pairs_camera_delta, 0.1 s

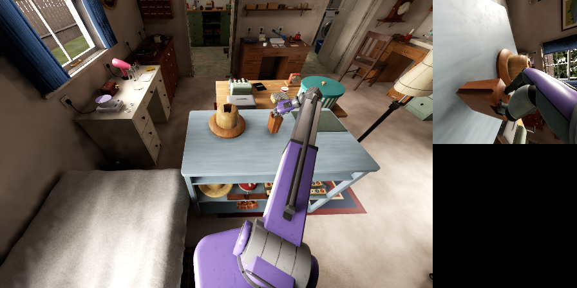R 389 -184 971, -1 19 98, -99 14 -4, 0, tips 16 34 121, 16 62 122, 7 33 80, -8 30 73, -17 31 64. Base. Head -12 49. Camera 755, 0 -66 -75

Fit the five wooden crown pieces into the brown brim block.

position x=+0 y=-13 z=-16 thumb thumb_x=+0 thumb_y=+13 thumb_z=-4 index index_x=+2 index_y=-15 index_z=-4 middle middle_x=+0 middle_y=-1 middle_z=-4 ring ring_x=+0 ring_y=-1 ring_z=-4 little little_x=+1 little_y=-1 little_z=-4 | base forward=+0 left=+0 turn_left=+0.0
